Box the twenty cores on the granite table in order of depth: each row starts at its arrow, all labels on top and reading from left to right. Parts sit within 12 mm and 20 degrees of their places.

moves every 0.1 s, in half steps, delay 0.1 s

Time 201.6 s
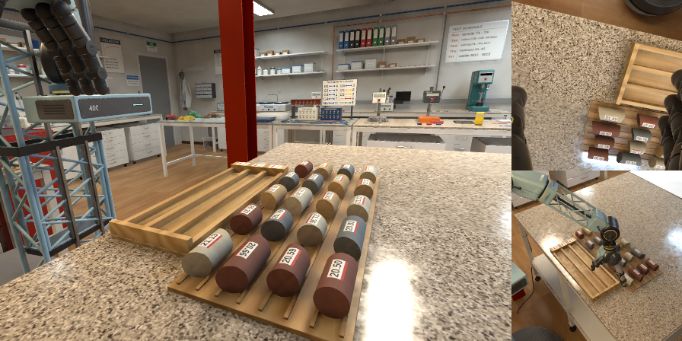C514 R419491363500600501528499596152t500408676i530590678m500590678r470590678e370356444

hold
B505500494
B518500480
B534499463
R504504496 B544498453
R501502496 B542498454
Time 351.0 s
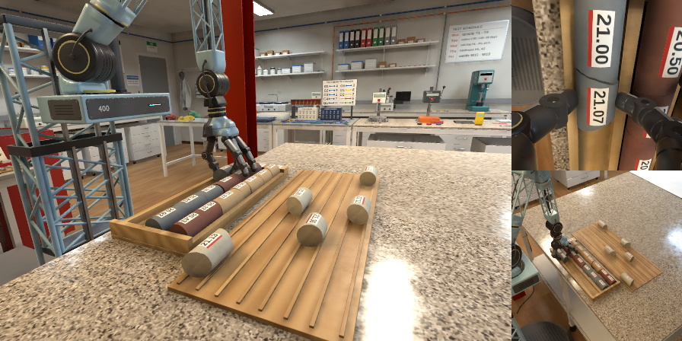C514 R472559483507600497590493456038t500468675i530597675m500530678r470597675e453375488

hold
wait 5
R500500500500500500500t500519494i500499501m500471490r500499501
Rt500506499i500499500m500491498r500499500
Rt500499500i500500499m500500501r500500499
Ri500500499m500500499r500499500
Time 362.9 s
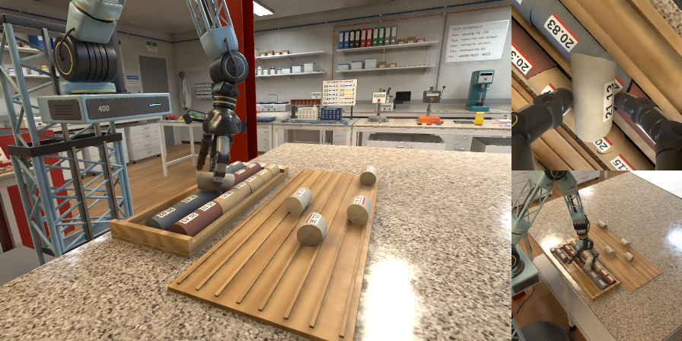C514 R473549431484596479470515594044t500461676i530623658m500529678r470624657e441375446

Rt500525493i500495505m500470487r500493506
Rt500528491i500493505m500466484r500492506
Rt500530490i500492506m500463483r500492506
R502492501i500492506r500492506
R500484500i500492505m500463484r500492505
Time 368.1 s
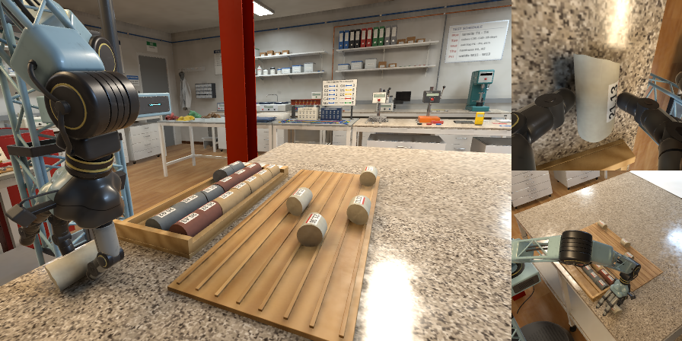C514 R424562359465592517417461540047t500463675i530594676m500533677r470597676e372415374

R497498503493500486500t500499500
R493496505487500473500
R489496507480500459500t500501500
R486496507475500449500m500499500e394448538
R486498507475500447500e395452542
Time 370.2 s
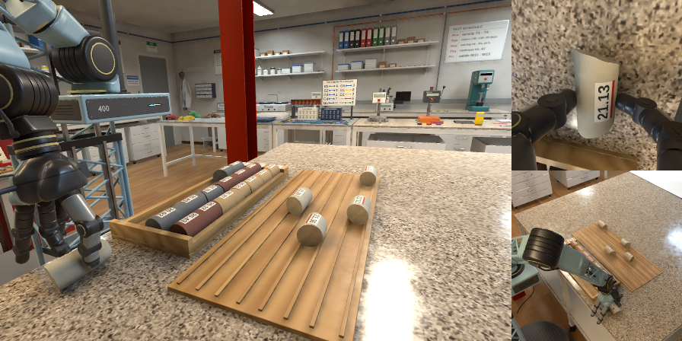C514 R421562360520598491412522542040t500467675i530620661m500530677r470619662e345399386

R503500497505500512500i500492506r500492506
R505500494510500525500i500492505r500492505
R508500494519500540500i500492505r500493505
R512502495524500549500i500492505r500496502
R514504496527500555500i500492505r500496502e594554454
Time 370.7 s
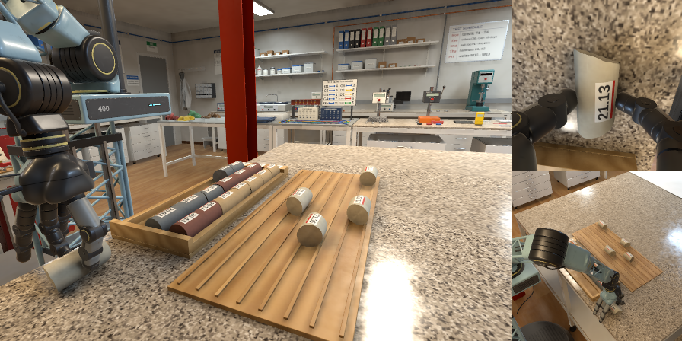C514 R422562359505600497410505543039t500467675i530608670m500530677r470607671e351402383

R514504496525500553500i500493504r500501499e600560457
R510504498520500544500
R506504500514500530500
Ri500498501r500506496
R499502502503500505500
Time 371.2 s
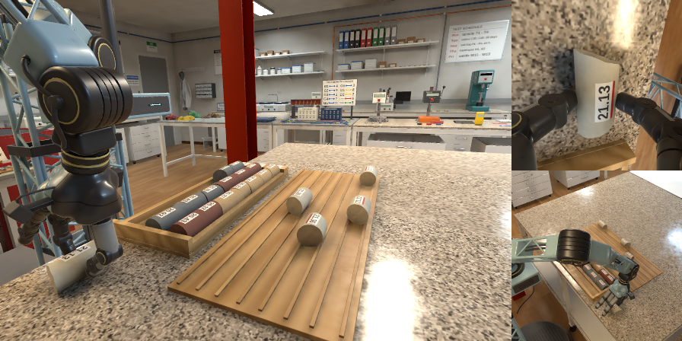C514 R424562359467593516416463540039t500467675i530599675m500530677r470603673e371414375

hold
hold
Rt500517495i500499500m500474491r500503498
Rt500504499i500500499m500493499r500501500
Rt500499500i500501500m500500501
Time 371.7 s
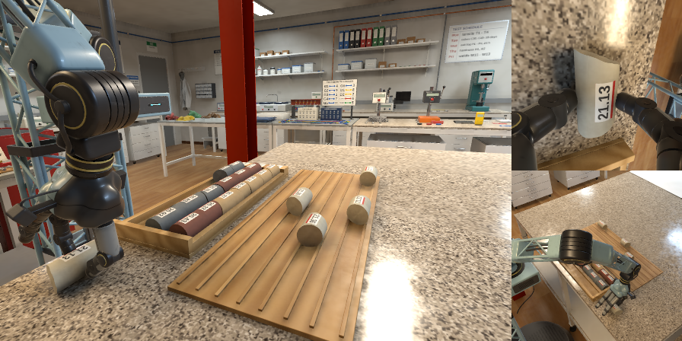C514 R424562359465592518417461540039t500467675i530598675m500530677r470603673e373415374

Rm500500499
Rt500499500m500500499
Rt500499500m500500499
Rt500497500i500502498m500502500r500501499
Rt500497500m500502500
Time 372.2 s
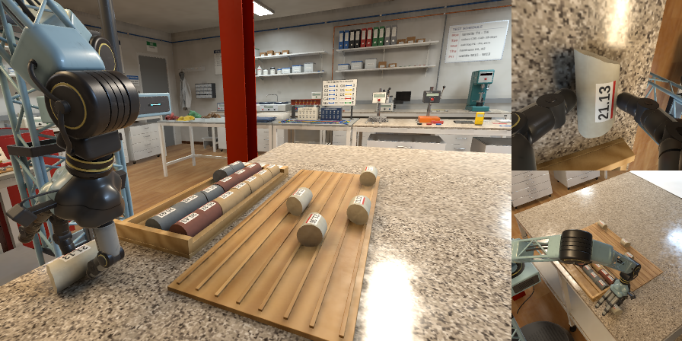C514 R424562359465592518417461540044t500465675i530599675m500533677r470604673e373415374

R499498502497500497500t500497500i500503498m500502500r500501500
R497494500493500489500t500499500i500505498r500501500
R496490502488500477500i500513492r500511492
R492492503483500464500i500515490m500501501r500515489
R489494504480500459500i500513491r500512491
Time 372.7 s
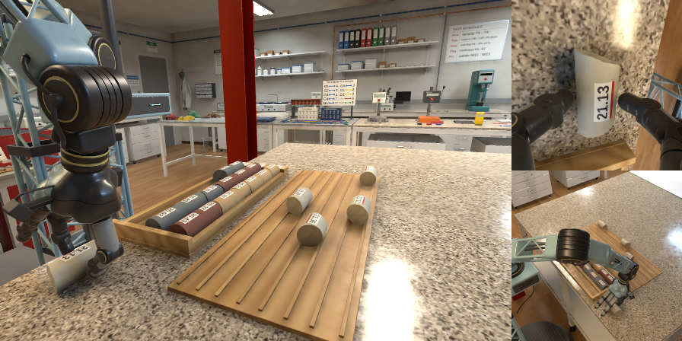C514 R424561359472595514415469541049t500462675i530606671m500535677r470607671e368411376

R489496507484500463500t500499501i500512490
R492498506488500471500i500508493r500505496
Ri500506495r500505496
Rr500505496
Rr500505495
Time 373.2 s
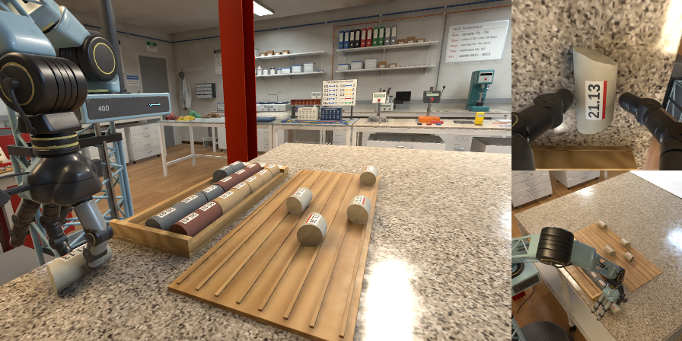C514 R422561360497600501410497543051t500461676i530623658m500536678r470619662e354403382

Rr500504496
Rt500503500m500498500
Rt500506500m500494500
Rt500510500m500491500
Rt500502500m500498500
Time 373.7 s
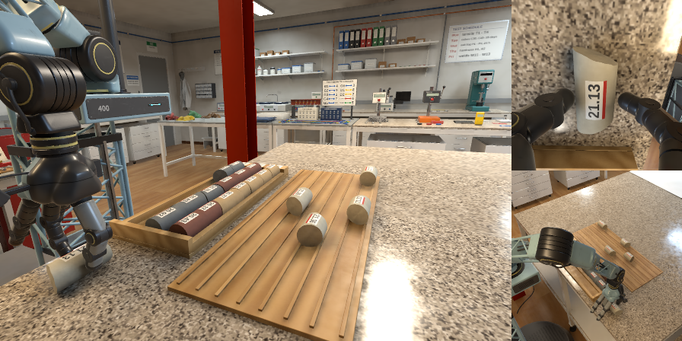C514 R422561360498600501410497543047t500463676i530624657m500534678r470624657e354403382

Rt500508498i500498501m500489497r500497503
Rt500517494i500495504m500474490r500493506
Rt500527490i500492506m500462483r500493506
Ri500492506r500492506
Rt500528490i500492506m500462484r500492506
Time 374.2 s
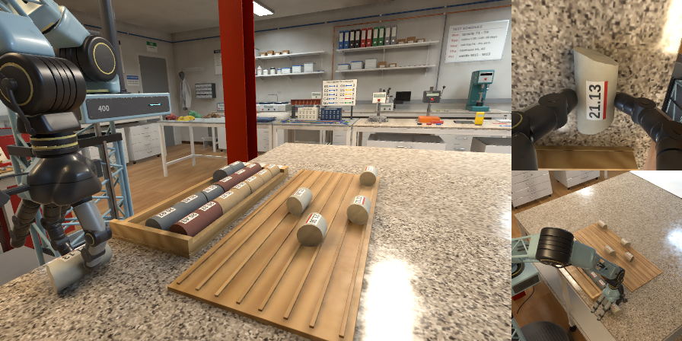C514 R422561359498600501410497543038t500467676i530620661m500529677r470619661e354403382

Rt500527490i500492505r500492506
Ri500492505r500492505
Ri500492505r500492505
Ri500492505r500492505
Rt500518494i500496502m500474491r500496502
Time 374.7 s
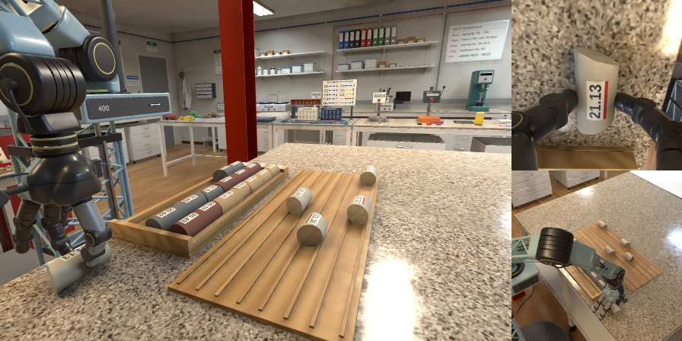C514 R422561359498600501410497543038t500468675i530608669m500529677r470608669e354403382

Rt500504499i500502498m500494499r500502499
Rt500499500i500505497m500501500r500505497
Ri500505497
Rt500499500
Rm500500499
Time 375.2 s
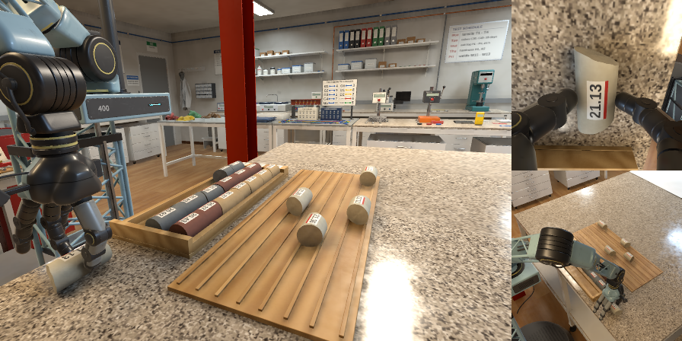C514 R422561360498600501410497543042t500466676i530608669m500531678r470608670e354403382

Rt500497500m500503500
Rt500496500m500504500
Rm500503500
Rt500498500i500503498r500503498
Ri500509494m500501501r500509493
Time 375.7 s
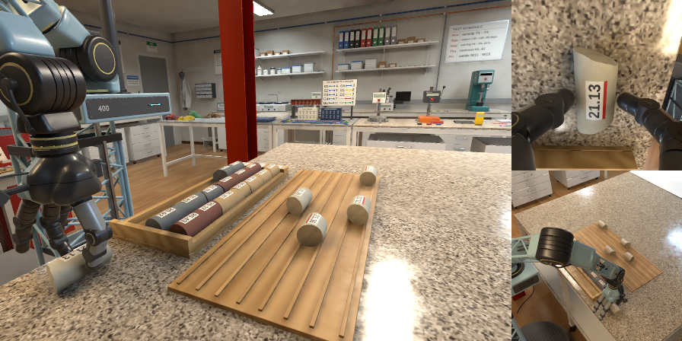C514 R422561360498600501410497543048t500462676i530609668m500534677r470609669e354403382

R498502496i500512492m500501501r500512491e491506498
R497502492i500511492m500501501r500511491
Ri500507494m500501500r500508494
Ri500504496r500505496
Ri500503498
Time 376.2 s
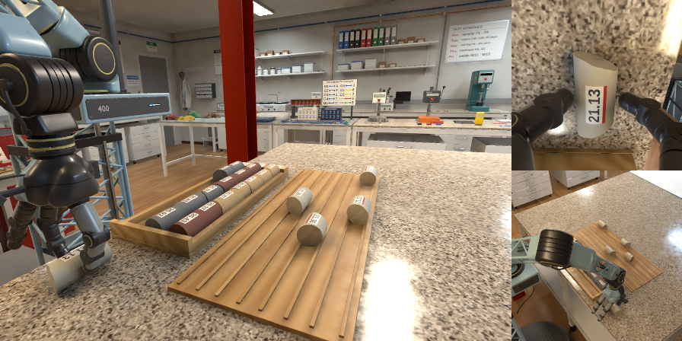C514 R421561358498600501410497543050t500462676i530621659m500536678r470621659e353404382

Rr500501499
Rt500502500m500498500
R500500500t500506500m500494500
Rt500509500m500491500
Rt500501500m500498500
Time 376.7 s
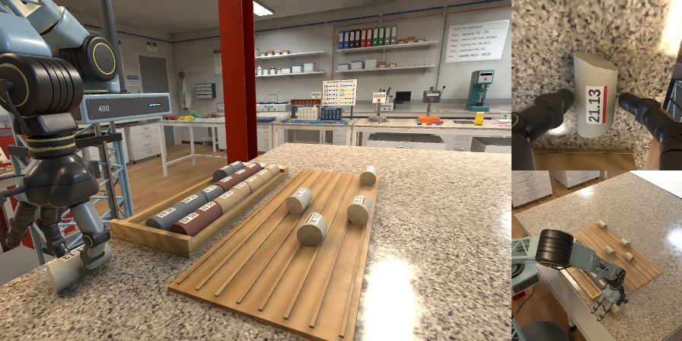C514 R422561358498600501410497543048t500463676i530625657m500534678r470624657e353404382

Rt500507498i500498502m500489497r500497503
Rt500517495i500495504m500474491r500493506
Rt500527490i500491507m500462483r500493506
Rt500526491i500492507m500464484r500492506
Rt500528490i500492506m500462483r500492506
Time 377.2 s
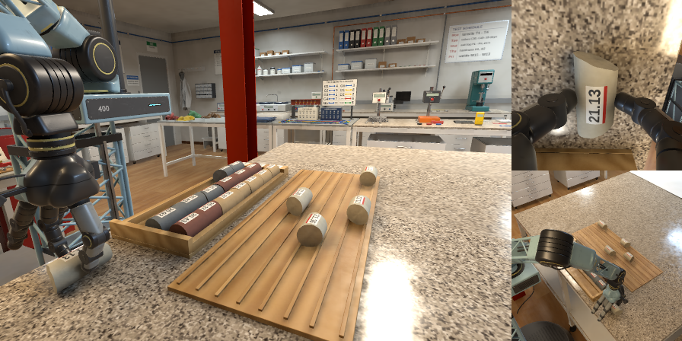C514 R422561358498600501410497543039t500467675i530619661m500529677r470619662e353404382

Ri500492506m500462484r500492506
Ri500492505r500492505
Ri500492505r500492505
Ri500493505r500492505
R500498500i500492504r500492505
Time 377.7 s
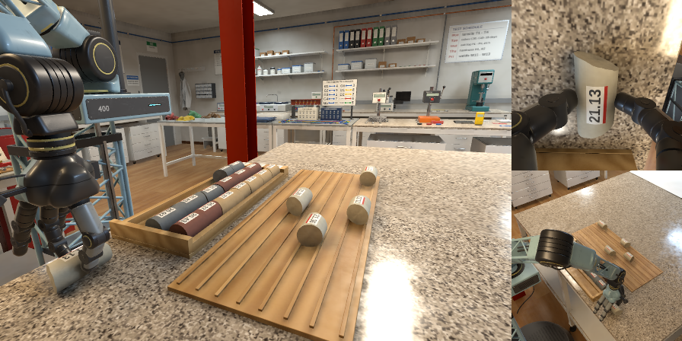C514 R422561358498600501410497543038t500467675i530608670m500529677r470607670e353404382

R500490500i500495502r500493504
R500478500i500500499
R500458503i500497501
R502438510i500494503r500498501
R511424530
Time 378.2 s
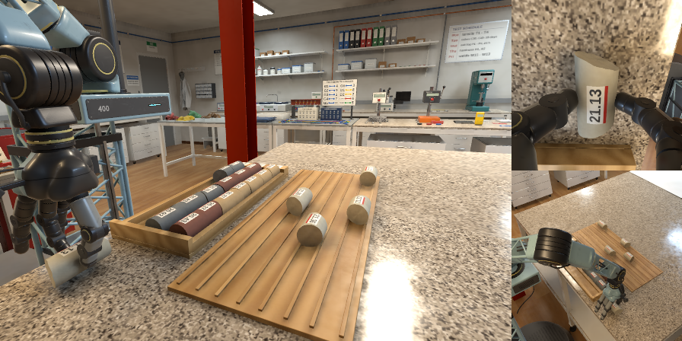C514 R422557359498600501410497543038t500468675i530602673m500529677r470599675e352401384

R524426558
R536446581e518448537
R540468595500500500500e531458529
R542488602501500498500
R542496605
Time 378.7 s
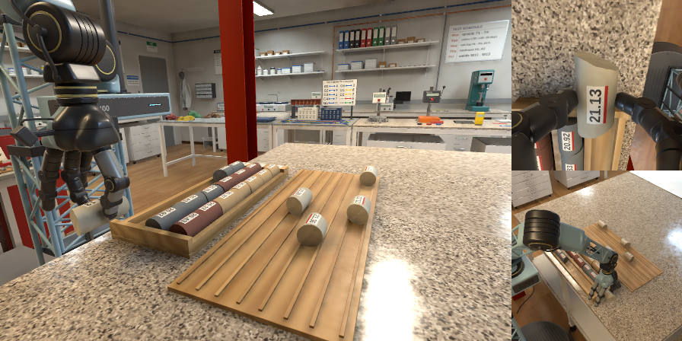C514 R428543374498600501410498544038t500468675i530595676m500529677r470598675e355387393

R542500605501500498500
R542502605
R541502603e565482516
R542502605500498497500e567484518
R542500605e571486519
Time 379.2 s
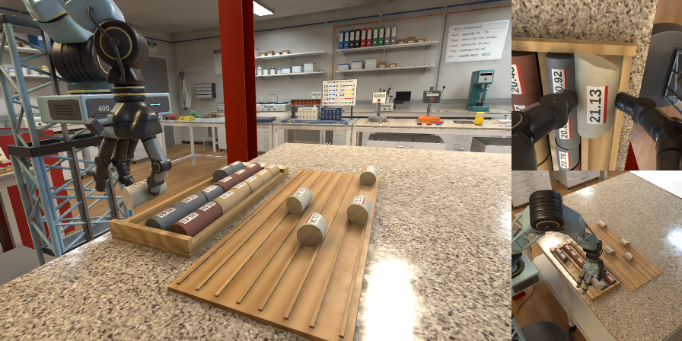C514 R438543400499600500410499544038t500468675i530595676m500529677r470598675e371380398

R542500605e576486522
R542502605501500498500e579490525
R541502603e580494526
R541500603e582496528
R541500603e582498530
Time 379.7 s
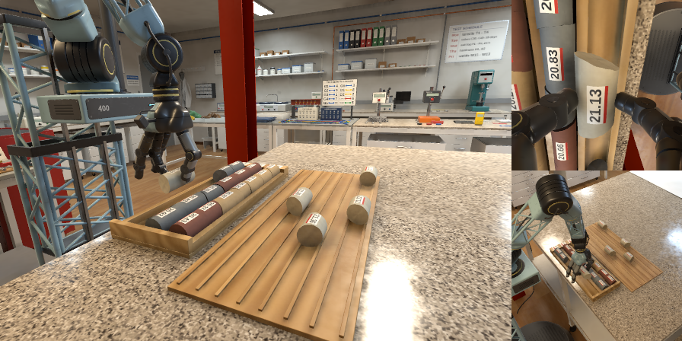C514 R449544427500600500410500543038t500468675i530595676m500530677r470598675e392377405

R542502605501500498500e582502533
R541502603e581506532
R539502596e577510529
R532502585e566510527
R525500563e547508522
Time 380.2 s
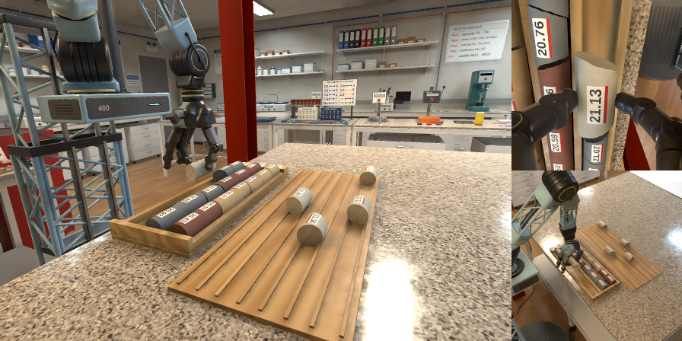C514 R459545453501600499410501544038t500468675i530595676m500530677r470598675e413378413

R516498540e530506515
R507498519e513504506
R502498504e500502500
Re494500498
hold
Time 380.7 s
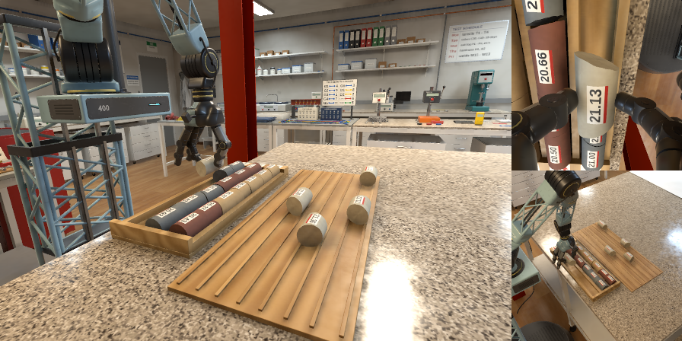C514 R463546463501600500410501543038t500468675i530595676m500530677r470598675e421379416

hold
R502512504498502499500
R503526508498504499500
R504538514
R507542514500502500500e547544491
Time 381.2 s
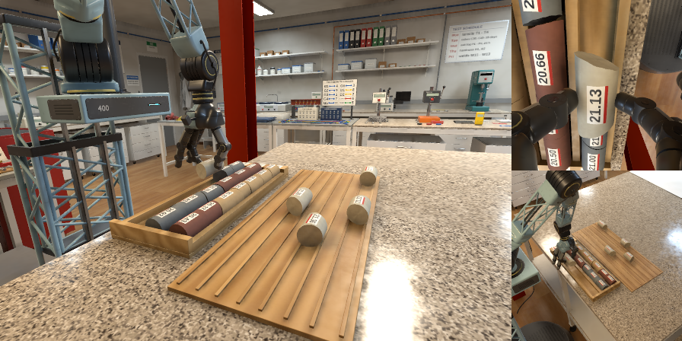C514 R463548463502600499410502545038t500468675i530595676m500530677r470598675e424381417

R504540514500502500500
R504534511
R502524510
R502516507
hold
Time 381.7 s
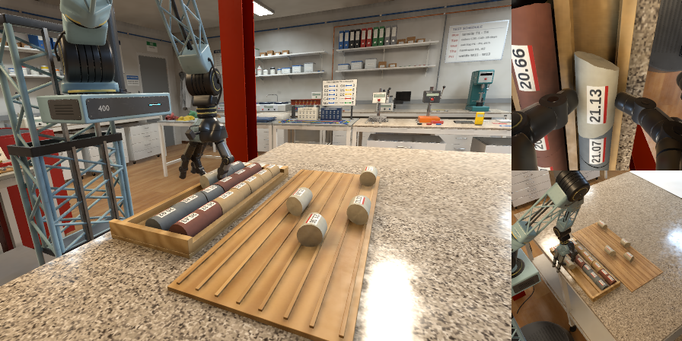C514 R465558466501600499411502546038t500468675i530595676m500530677r470598675e434390414

hold
hold
hold
hold
hold
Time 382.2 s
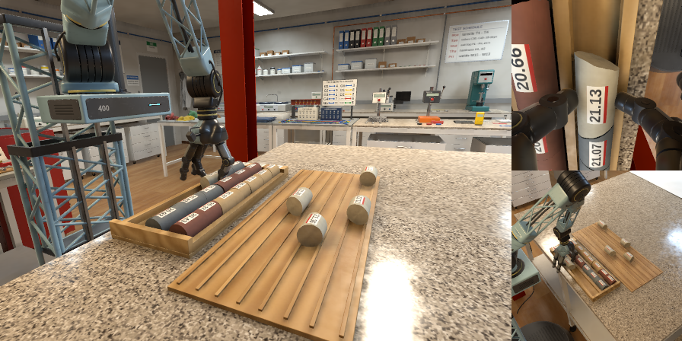C514 R465559467502600499411502546038t500468675i530595676m500530677r470598675e435391414

hold
R499502502t500520494m500470489r500499500
Rt500507498m500489497
R499498502t500499500m500500501r500501500
R502484501m500501500r500501500
R504464498
R518442489500502500500e453450515
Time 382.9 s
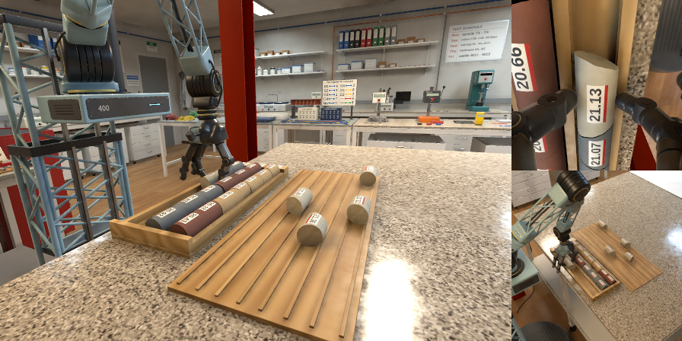C514 R465558467502600499411502546042t500466675i530595676m500531678r470598675e435390415

R535432475500508500500i500511494m500501500r500510494e439452506
R562446455500522500500t500499500i500517491m500502500r500518489e454476492
R583470442500538500500i500523486r500520487e480504480
R593490437502558501500i500516489
R589500439502570501500i500510492r500508493
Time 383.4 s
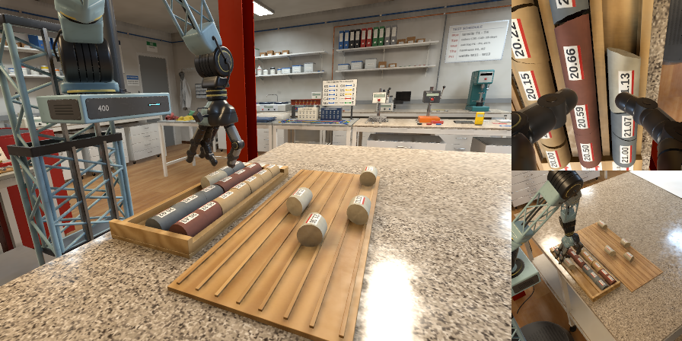C514 R476545459501600499419502558043t500466675i530611668m500532678r470614666e425382415

R581504443500580500500i500507493r500507494
R577504447498584499500i500506495
R573504449498588499500e529514506
R568504451500590500500r500501499e529516506
R566504451500590500500e531514510
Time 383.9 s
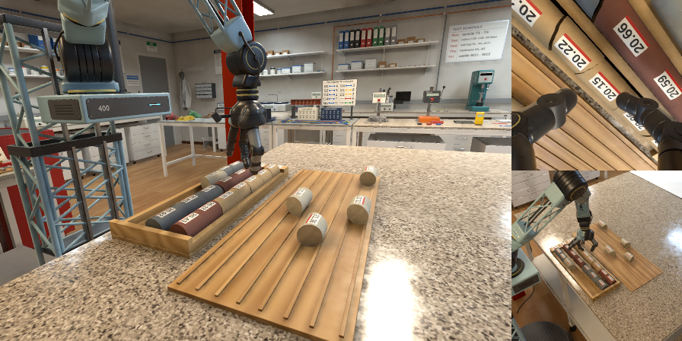C514 R497546445500600499476501597044t500466675i530625657m500532678r470624658e431387414

R567502455500590500500
R565502458500590497500
R562504455500590497500
R562504455500590497500
R565504455500590500500
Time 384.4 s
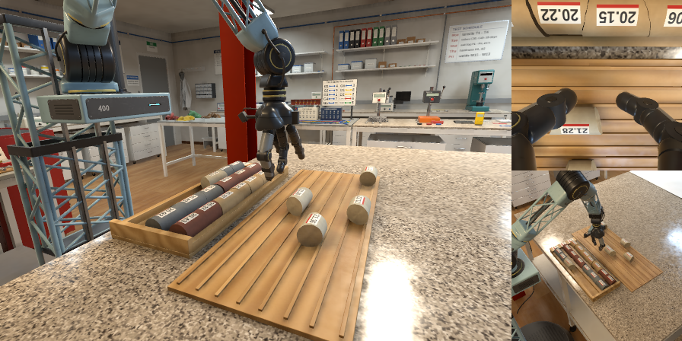C514 R514547434500600500555500584044t500466675i530625657m500532678r470624657e439391418

R566504454500590500500e538522517
R567504452500590497500e537524516
R571502450498588496500
R573504449498584499500
R580504447498578499500
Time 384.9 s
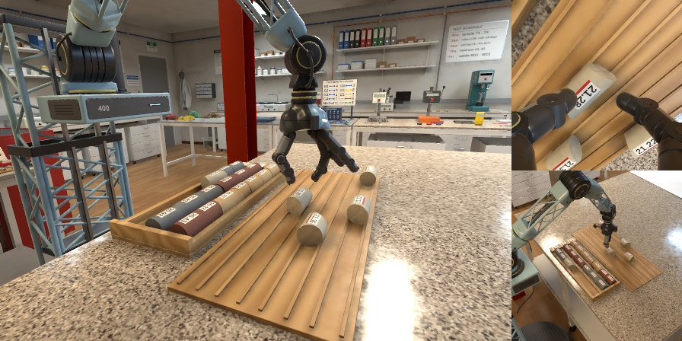C514 R531548422501600501598499518044t500466675i530624657m500533678r470624657e449397422

R583506442500572497500
R585504441498558496500
R581504443497542497500
R565504455498524499500
R545504472498510499500e519538493
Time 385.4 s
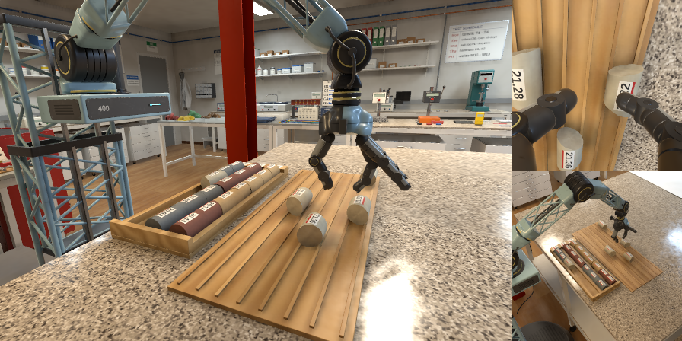C514 R552549408501600500592499461044t500466675i530624657m500533678r470624657e461409426

R519502484
R505500494
hold
hold
R501512498t500498500m500502500
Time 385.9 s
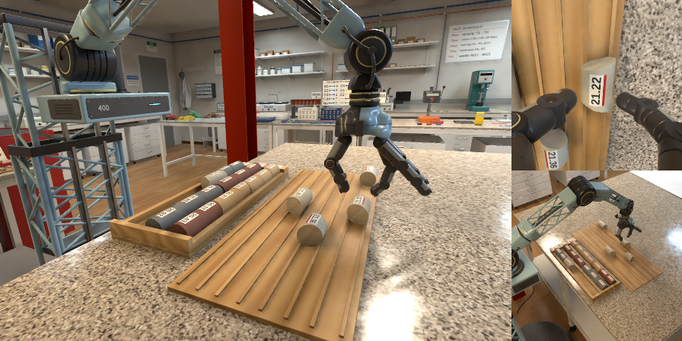C514 R558549404501600499590498456044t500466675i530624657m500533678r470624657e464415425

R501528496
R500540497
R501542498
R500532500
R500524500
